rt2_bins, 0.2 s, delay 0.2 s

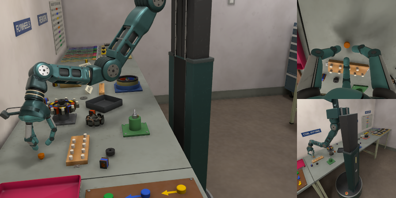R 592 181 846, 0 0 -100, -56 -83 0, 34, tips 0 -25 152, 22 13 152, -22 13 153. Base. Camera 589 1145 1321, -37 -86 -34, -92 40 -2

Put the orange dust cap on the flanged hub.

0 129 127 125 128 128 128 196 128 128 128 128 128 128 128 128 128 128 128 128
